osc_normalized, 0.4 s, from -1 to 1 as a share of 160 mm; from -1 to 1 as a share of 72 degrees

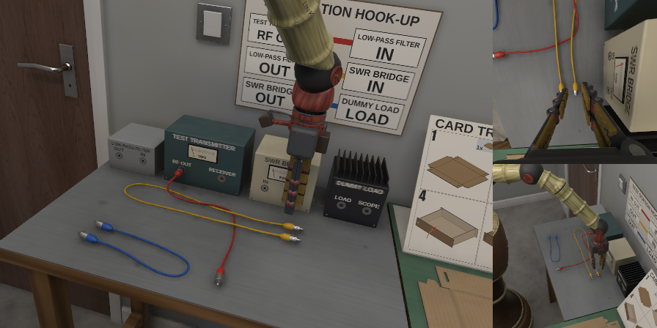R 684 -280 76, 0 0 -100, 100 9 0, 29. Camera 21 -377 495, 85 27 -46, 35 -93 11

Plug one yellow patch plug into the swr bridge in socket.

[0.000, 0.017, 0.001, 0.000, 0.000, 0.000, 0.55]
